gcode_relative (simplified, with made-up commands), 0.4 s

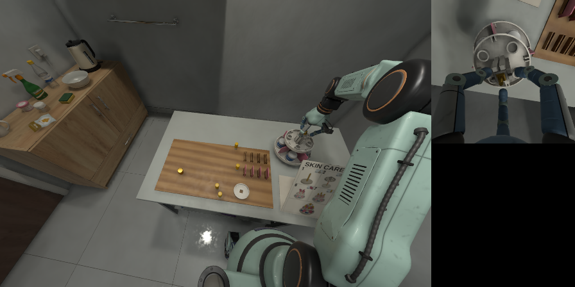R 558 -171 981, 0 0 -100, 31 95 0, 47, tips 0 -31 146, 28 16 146, -27 16 147. Base. Camera 39 220 1559, 55 8 -83, 14 -99 0

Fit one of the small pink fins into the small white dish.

G91 G1 X-31.6 Y42.3 Z8.4 A1.2 B2.5 C3.6 S19.7
M100 (thumb) 0.0 8.8 -2.9
M100 (index) -9.4 -4.6 -3.9
M100 (middle) 9.9 -5.8 -4.8
